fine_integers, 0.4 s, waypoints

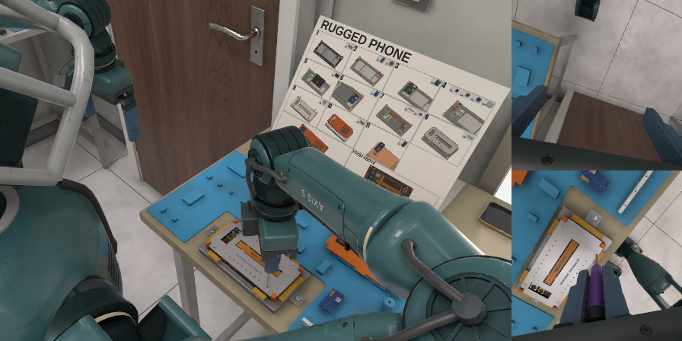R 324 -165 955, 0 0 -100, -65 -76 0, 14. L 318 239 1004, 1 2 -100, -15 99 2, 110. Base. Camera 15 -400 1495, 55 49 -68, 68 -73 3
32432,-16475,95461,-29464,10833,-21,1445,31768,23897,100353,-2395,31238,351,11000,0,0,0

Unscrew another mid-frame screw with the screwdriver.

32538,-16551,94462,-29815,9848,-7,0,31771,23895,100342,-2396,31240,351,11000,-11,-23,-1
